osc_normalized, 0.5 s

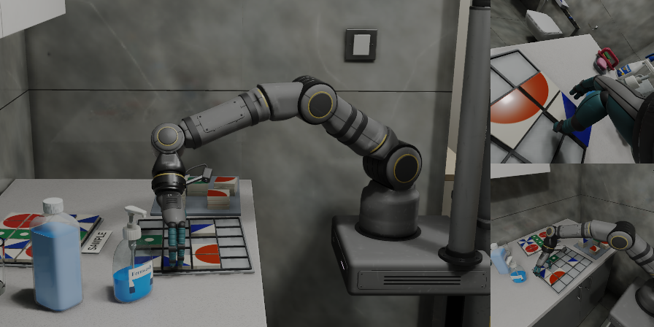R 520 290 942, 0 0 -100, -9 100 0, 60, tips 13 3 105, 18 75 105, 4 75 105. Base. Camera 416 1590 1490, -2 -96 -27, -100 2 1

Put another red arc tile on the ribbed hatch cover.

[-0.103, -0.541, 0.191, -0.001, -0.004, -0.079, -0.50, 0.000, 0.000, 0.000, 0.000, 0.000, 0.000, 0.000, 0.000, 0.000, 0.000, 0.000, 0.000]
